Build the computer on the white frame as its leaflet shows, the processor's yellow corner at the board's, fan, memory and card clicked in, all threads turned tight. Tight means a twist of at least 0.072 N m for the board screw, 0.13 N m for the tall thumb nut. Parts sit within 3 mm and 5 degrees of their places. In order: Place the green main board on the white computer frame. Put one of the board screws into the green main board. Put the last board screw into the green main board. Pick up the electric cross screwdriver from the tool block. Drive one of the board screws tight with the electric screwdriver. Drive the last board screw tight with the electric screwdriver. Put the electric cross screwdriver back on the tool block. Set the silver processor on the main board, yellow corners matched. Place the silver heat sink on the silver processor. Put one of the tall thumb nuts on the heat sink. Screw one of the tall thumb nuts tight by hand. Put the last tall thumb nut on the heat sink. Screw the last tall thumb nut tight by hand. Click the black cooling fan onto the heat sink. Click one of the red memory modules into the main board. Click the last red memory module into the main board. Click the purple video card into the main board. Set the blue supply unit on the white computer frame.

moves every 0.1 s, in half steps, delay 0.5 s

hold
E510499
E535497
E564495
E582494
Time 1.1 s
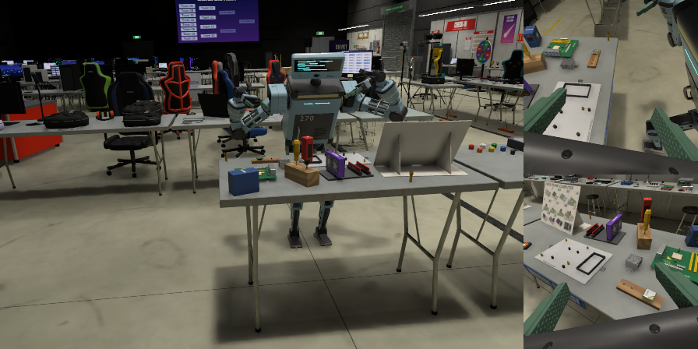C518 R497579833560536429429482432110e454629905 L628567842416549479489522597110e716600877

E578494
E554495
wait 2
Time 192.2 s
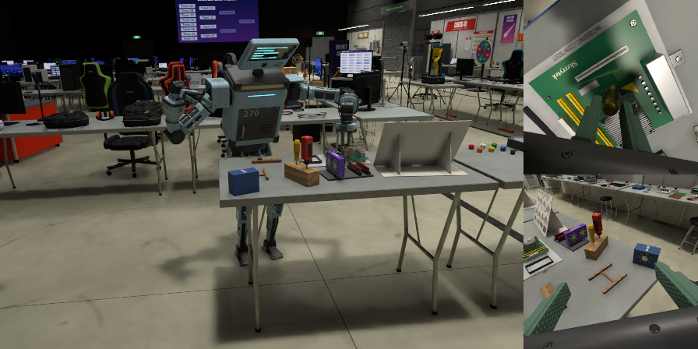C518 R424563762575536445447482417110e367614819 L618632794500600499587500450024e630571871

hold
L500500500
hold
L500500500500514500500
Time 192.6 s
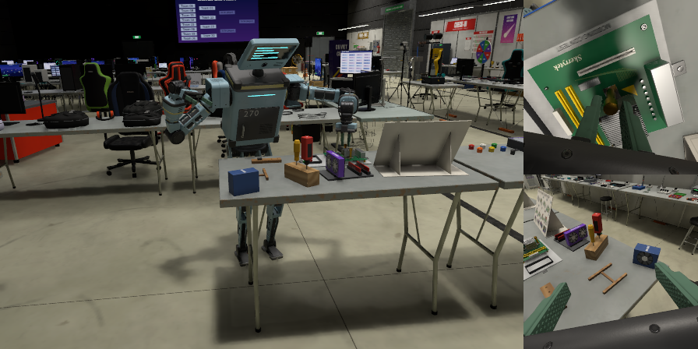C518 R424563762575536445447482417110e367614819 L618632794500600500588500453024e630571870

L500500500500556500500
L500500500500592500500
L500500500500606500500
L500500500500610500500
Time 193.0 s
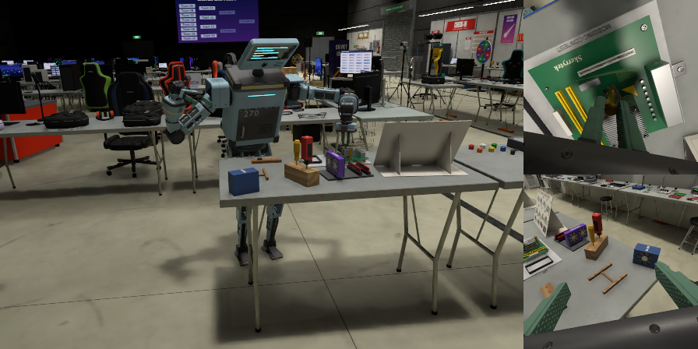C518 R424563762575536445447482417110e367614819 L618632794500600500588500453017e630571871

L500500500498610499500e500494500
L501500498498610499500
L501500498498610499500
L501500498498610499500
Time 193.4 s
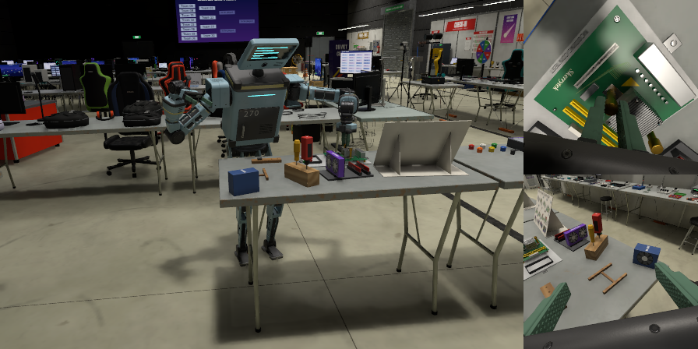C518 R424563762575536445447482417110e367614819 L618632794500600500538500408016e630571871

L501500498498608499500
L501500498498608499500e502492501
L501500498498610499500
L501500498498610499500
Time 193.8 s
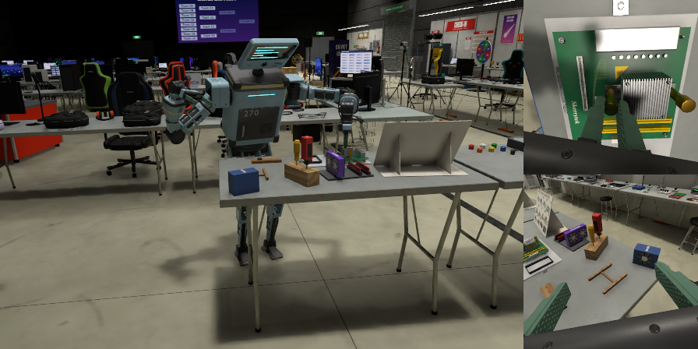C518 R424563762575536445447482417110e368614819 L618632794500600500457500410016e630571870

L501500498498610499500
L501500498498610499500
L501500498498610499500
L501500498498610499500e501494503
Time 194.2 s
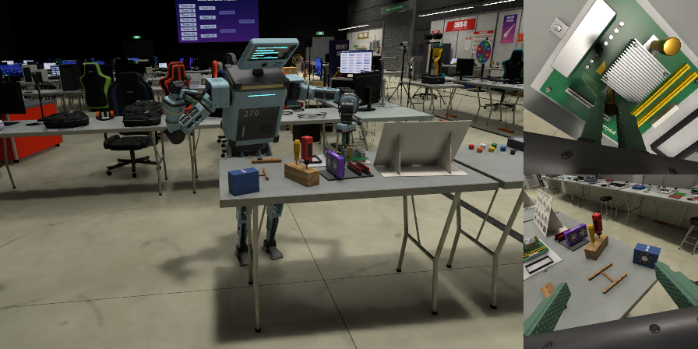C518 R424563762575536445447482417110e367614819 L618632794500600501408500461016e630570870

L500500500498608499500
L500500500498608499500
L500500500500610500500
L500500500500610500500e501492498
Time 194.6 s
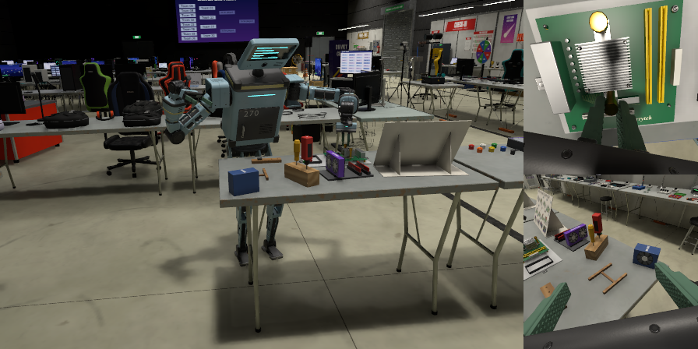C518 R424563762575536444447482417110e367614819 L618632794500600500414500551016e630570870

L498500499500610500500
L500500500500610500500
L500500500498610499500
L500500500498608499500
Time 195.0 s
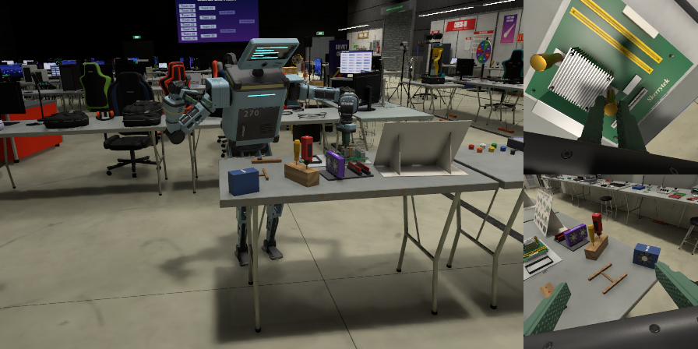C518 R424563762575536445447482417110e368614819 L618632794500600500479500598016e630570870

L500500500500610500500
L500500500500610500500
L500500500500610500500e500494500
L500500500500596500500
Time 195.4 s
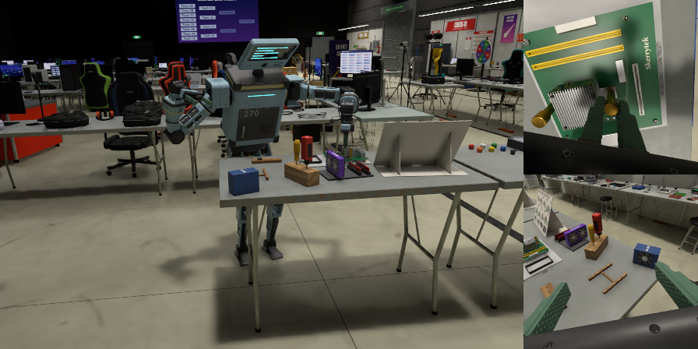C518 R424563762575536445447482417110e367614819 L618632794500600500549500587016e630569870

L500500500500554500500
L500500500500516500500
hold
hold
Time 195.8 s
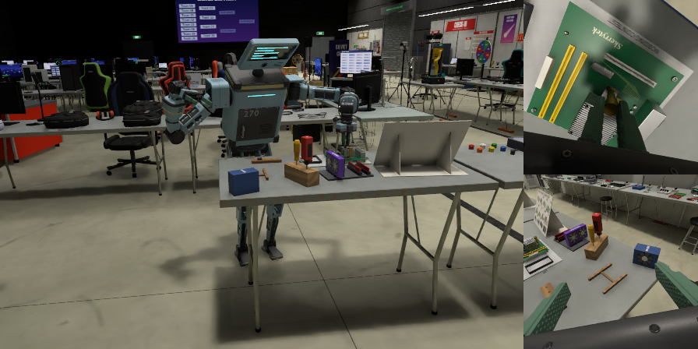C518 R424563762575536444447482417110e367614819 L618632794500600500597500523016e630569870

hold
hold
hold
hold
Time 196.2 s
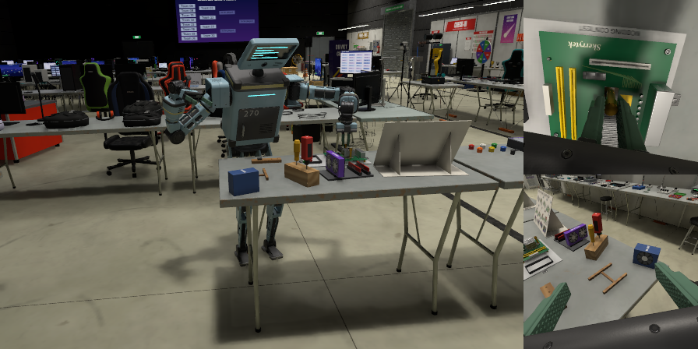C518 R424563762575536445447482417110e368614819 L618632794500600500600500499016e630569870

hold
L500500500500500500510
L500500500500500500508
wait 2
L500500500500492500500
L500500500500454500500
L500500500500414500500
L500502500500394500500
L500500500500392500500e500498500
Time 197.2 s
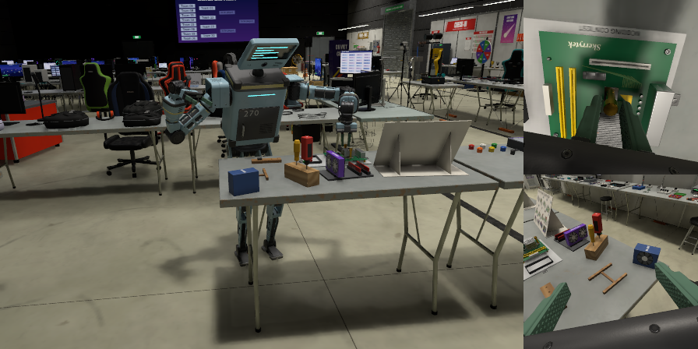C518 R424563762575536445447482417110e367614819 L618632794500600500600500499024e630569870

L500500500500390500500
L500500500500390500500
L500502500501390503500
L500498500499390502500e500500500
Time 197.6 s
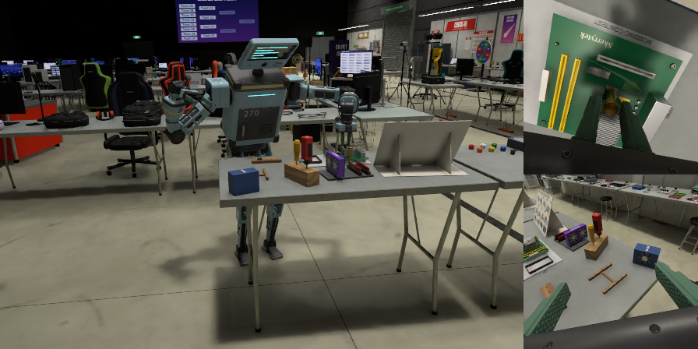C518 R424563762575536445447482417110e367614819 L618632794500600500586500551024e630569870

L500500500500392500500
L500500500500392500500
L500500500502392501500e500500500
L500500500502390501500
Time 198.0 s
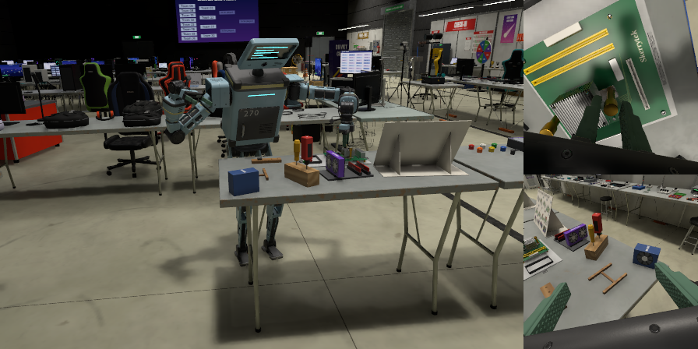C518 R424563762575536445447482417110e368614819 L618632794500600500520500598024e630570870

L500500500500390500500
L500500500500390500500
L500500500500390500500e502494501
L500500500500390500500
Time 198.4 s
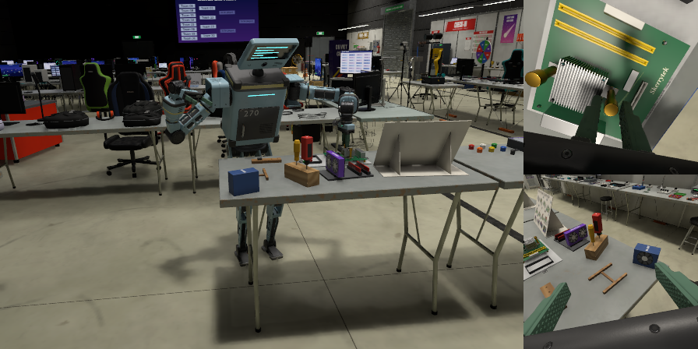C518 R424563762575536445447482417110e368614819 L618632794500600500451500587024e630570870

L500498500500390500500
L500500500500392500500
L500502500500392500500
L500500500500390500500
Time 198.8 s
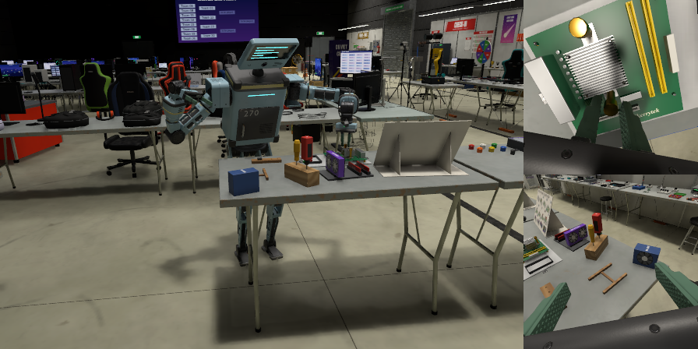C518 R424563762575536445447482417110e367614819 L618632794500600500401500512024e630570870

L500500500501390503500
L498500499499392502500e500496500
L500500500500392500500
L500498500502390501500
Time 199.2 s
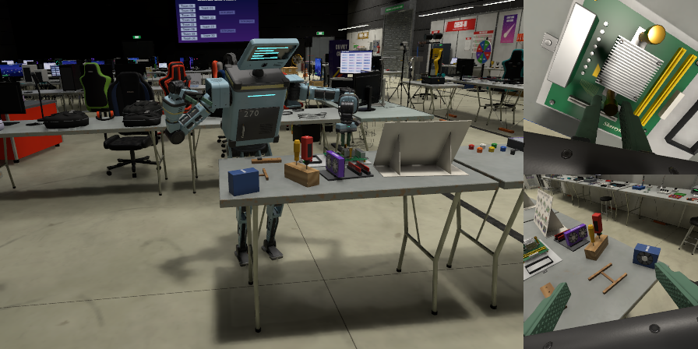C518 R424563762575536444447482417110e367614819 L618632794500600500417500444024e630570870

L500500500502390501500
L500500500500390500500
L500502500500390500500
L500500500500398500500e500496500
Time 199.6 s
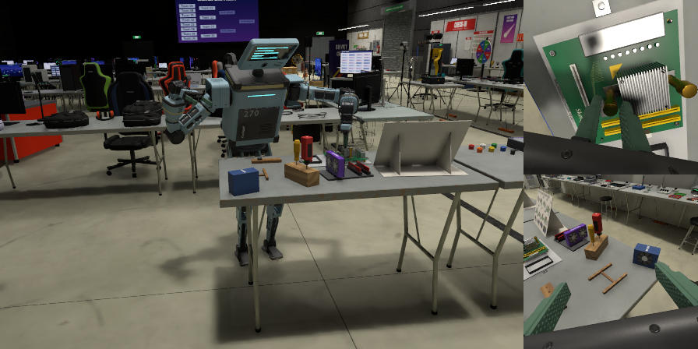C518 R424563762575536444447482417110e367614819 L618632794500600499485499401024e630570871

L500500500502436501500
hold
hold
hold
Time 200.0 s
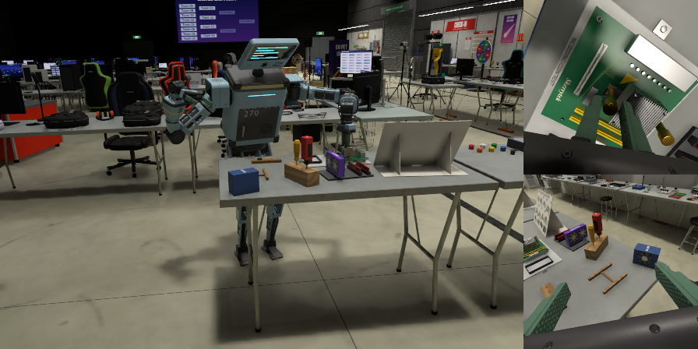C518 R424563762575536445447482417110e367614819 L618632794500600500564500423024e630572871

L500500500500500500476
hold
hold
hold
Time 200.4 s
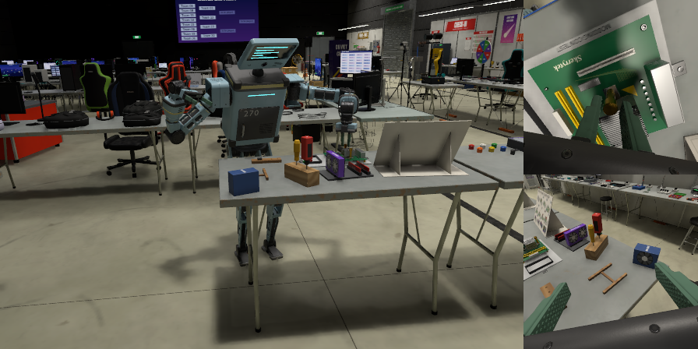C518 R424563762575536445447482417110e368614819 L618632794500600500588500452024e630571870

L500500500498508499500
L500500500498546499500
L500500500500588500500
L500500500500606500500
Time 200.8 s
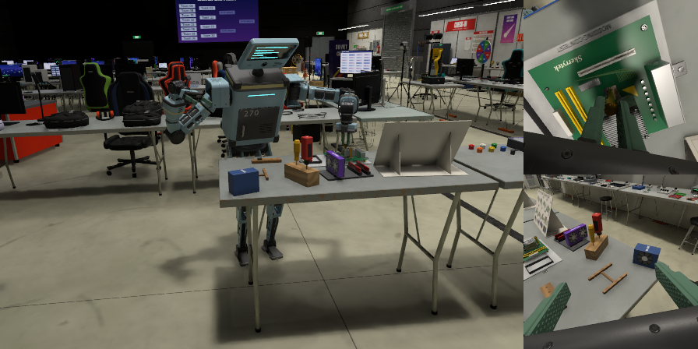C518 R424563762575536445447482417110e368614819 L618632794500600500588500453016e630571870

L500500500498608499500
L500500500498610499500
L500500500498610499500e501492498
L501500498498608499500
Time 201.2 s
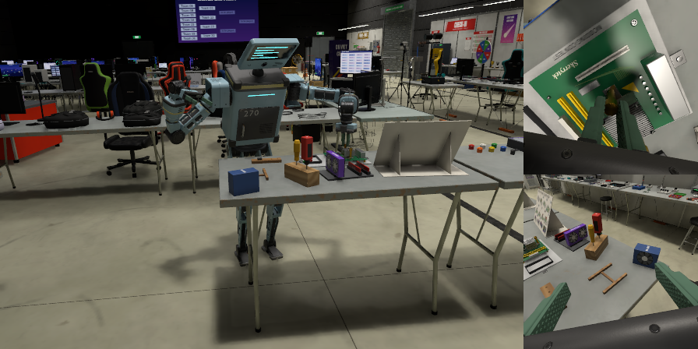C518 R424563762575536445447482417110e368614819 L618632794500600500567500426016e630571870

L501500498498608499500
L501500498498610499500
L501500498498610499500
L501500498498610499500
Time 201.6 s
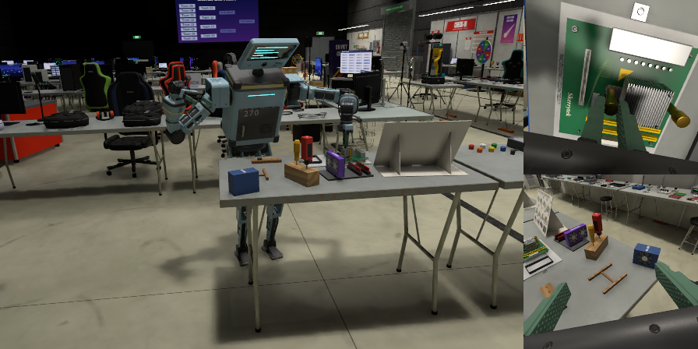C518 R424563762575536445447482417110e367614819 L618632794500600500491500400016e630571870

L501500498498610499500e501494503
L501500498498610499500
L501500498498608499500
L501500498498610499500
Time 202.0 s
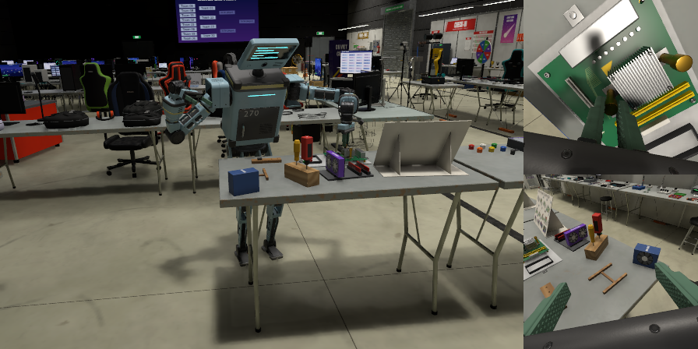C518 R424563762575536444447482417110e367614819 L618632794500600500421500439016e630571870

L501500498498610499500
L499500497498610499500e502492501
L498500499498610499500
L498500499498610499500
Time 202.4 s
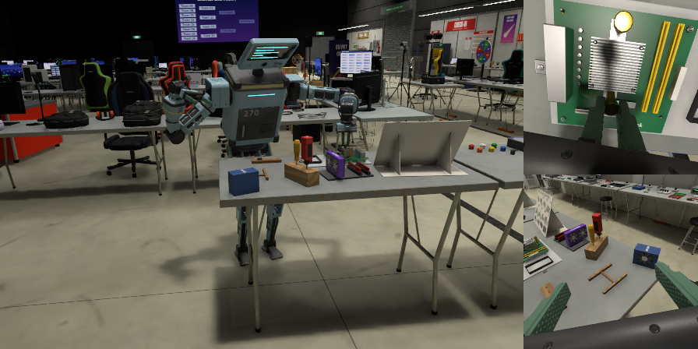C518 R424563762575536445447482417110e368614819 L618632794500600500404500527016e630570870

L498500499500608500500
L498500499500608500500
L498500499500610500500
L500500500500610500500e500494500
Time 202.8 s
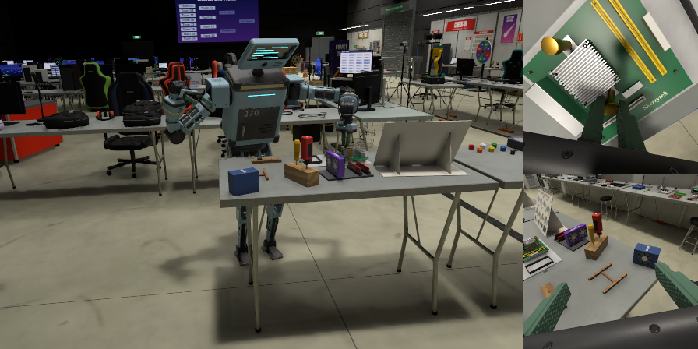C518 R424563762575536445447482417110e367614819 L618632794500600500447500585016e630569870

L500500500498610499500
L500500500498610499500
L500500500500610500500
L500500500500610500500
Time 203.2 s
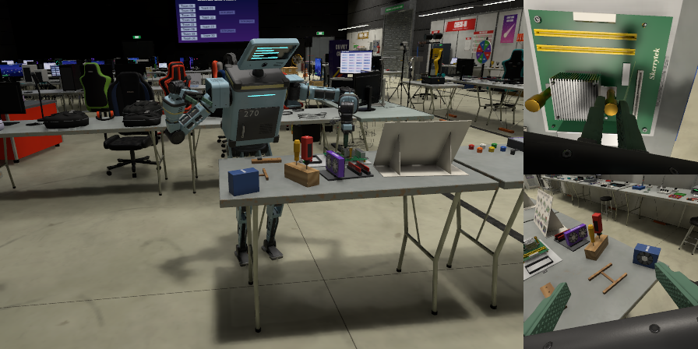C518 R424563762575536444447482417110e367614819 L618632794500600500526500597016e630570870

L500500500500602500500e501494498
L500500500500564500500
hold
hold
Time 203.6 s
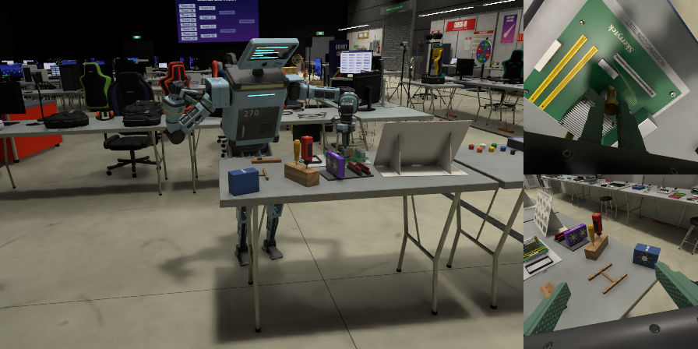C518 R424563762575536445447482417110e368614819 L618632794500600500589500546016e630569870

hold
L500500500500500500510
L500500500500500500509
hold
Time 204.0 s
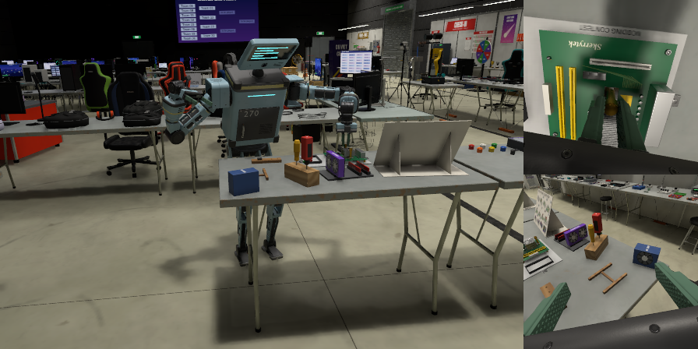C518 R424563762575536445447482417110e367614819 L618632794500600500600500499016e630568870

hold
L500500500500492500500
L500500500500454500500
L500500500500414500500
L500500500500394500500
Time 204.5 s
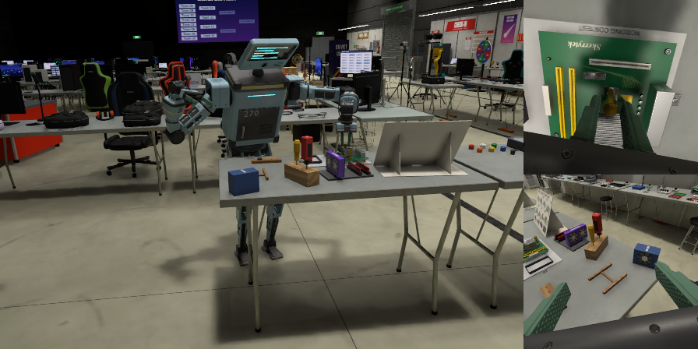C518 R424563762575536445447482417110e367614819 L618632794500600500600500499025e630568870

L500500500500390500500
L500500500500390500500e500496500
L500500500500392500500
L500500500499392502500
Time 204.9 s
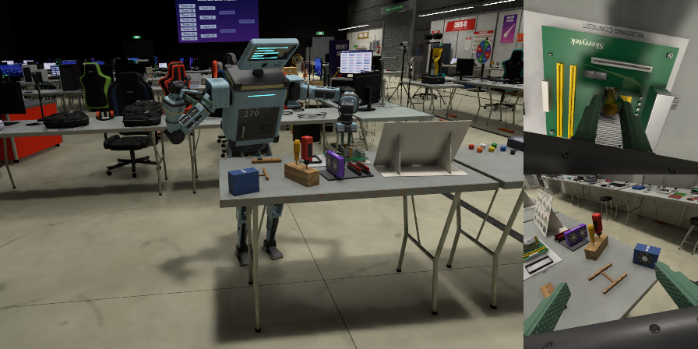C518 R424563762575536445447482417110e367614819 L618632794500600500595500532025e630569870

L500502500501390503500
L500500500502390501500
L500500500500390500500
L500500500500390500500e501498503
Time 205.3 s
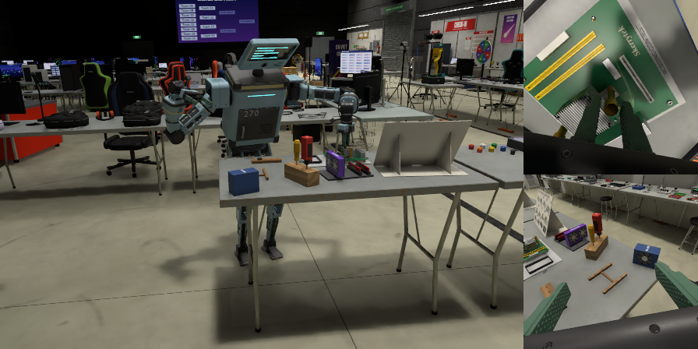C518 R424563762575536444447482417110e367614819 L618632794500600500541500591025e630569870

L500500500500390500500
L500498500500392500500
L500500500500392500500
L500500500500390500500e500496500
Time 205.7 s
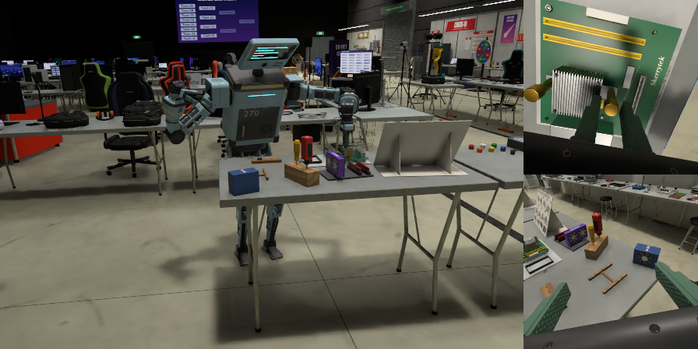C518 R424563762575536445447482417110e367614819 L618632794500600500460500592025e630570870

L500500500501390503500
L500500500499390502500
L500502500500390500500
L500500500500390500500
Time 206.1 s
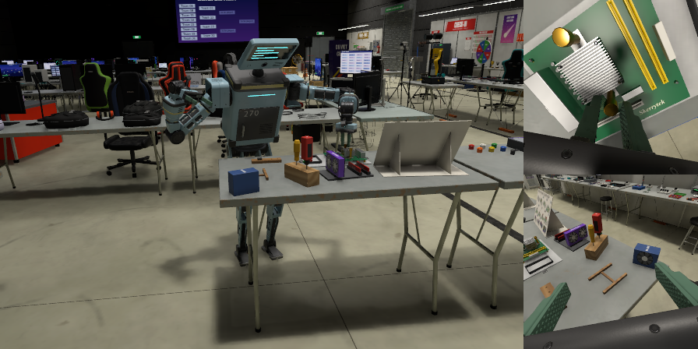C518 R424563762575536445447482417110e367614819 L618632794500600500406500533025e630570870

L500500500502392501500
L500500500502392501500e501496498
L500500500500392500500
L500498500500390500500
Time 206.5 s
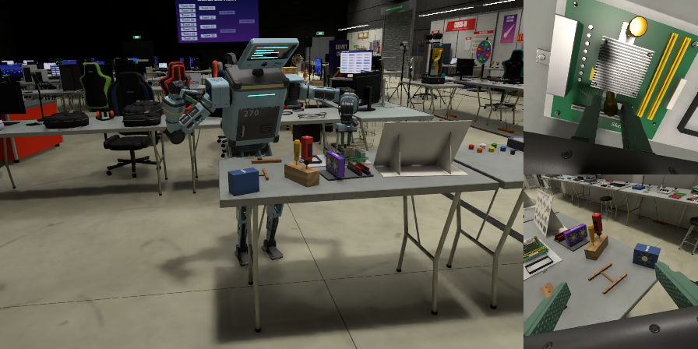C518 R424563762575536445447482417110e368614819 L618632794500600499408500461025e630570871

L500500500500390500500
L500500500500390500500
L500500500501390503500
L500500500501390503500e500496500
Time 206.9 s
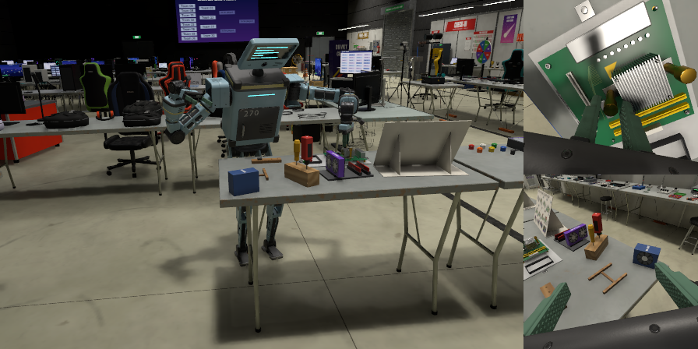C518 R424563762575536445447482417110e367614819 L618632794500600500466500406025e630570870

L500500500500398500500
L500500500500438500500
L499502502502478501500
L500500500500496500500
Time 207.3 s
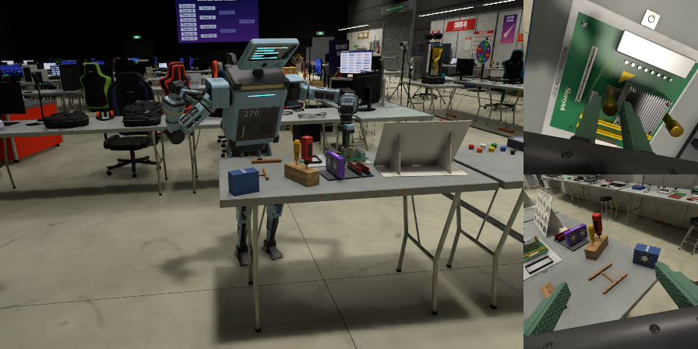C518 R424563762575536444447482417110e367614819 L618632794500600500546500411025e630572871

hold
L500500500500502500475
hold
L501500498500500500500
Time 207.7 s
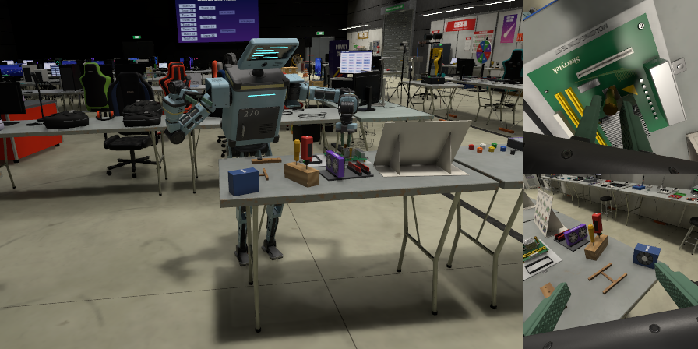C518 R424563762575536445447482417110e367614819 L618632794500600500588500453025e630571871

hold
L500498500500508500500
L500500500500546500500
L500500500500586500500
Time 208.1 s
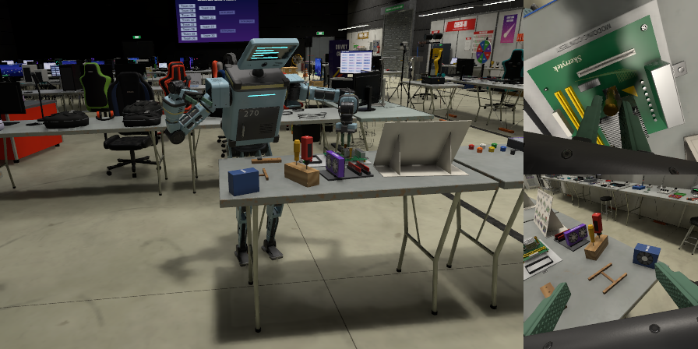C518 R424563762575536445447482417110e367614819 L618632794500600500588500452017e630571871

L500500500498606499500
L500500500498610499500
L500500500498610499500e501492498
L500500500498608499500
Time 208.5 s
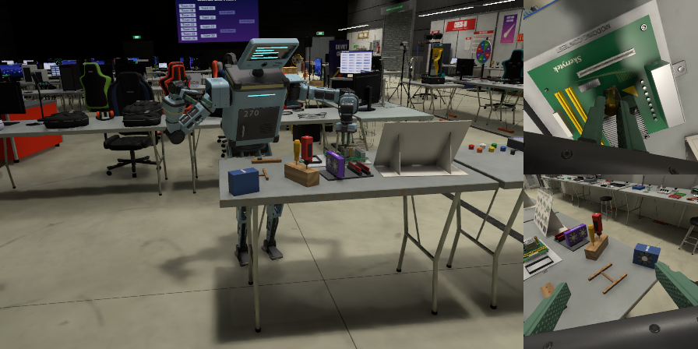C518 R424563762575536445447482417110e367614819 L618632794500600500580500440016e630571871

L500500500498610499500
L500500500498610499500
L500500500498610499500
L500500500498610499500
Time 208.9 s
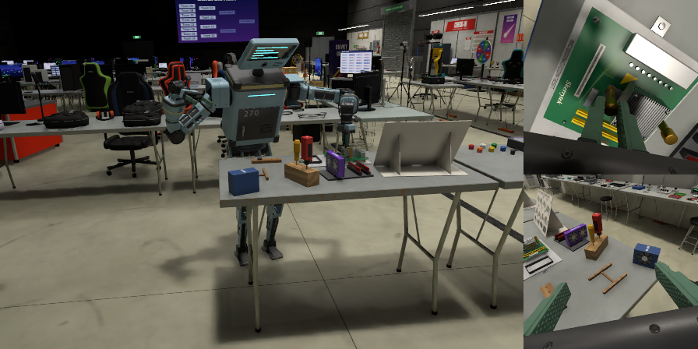C518 R424563762575536445447482417110e367614819 L618632794500600500522500402016e630571871

L500500500498610499500e500492500
L500500500498610499500
L500500500500608500500
L500500500500608500500
